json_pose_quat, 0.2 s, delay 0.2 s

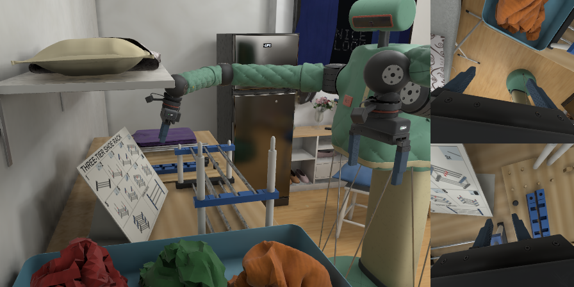R 896 -160 206, 30 -1 -95, -5 -100 0, 42. L 529 562 305, 0 0 -100, 13 -99 0, 110. Base. Camera 1060 1151 590, -27 -92 -30, -96 28 -1
{"right": {"position": [0.896, -0.160, 0.206], "rotation": [0.004, 0.988, -0.025, 0.151], "gripper": 0.042}, "left": {"position": [0.529, 0.562, 0.305], "rotation": [0.001, 0.998, 0.063, 0.000], "gripper": 0.110}, "base": [0.000, 0.000, 0.000]}

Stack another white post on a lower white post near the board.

{"right": {"position": [0.951, -0.243, 0.189], "rotation": [0.005, 0.991, -0.027, 0.134]}}
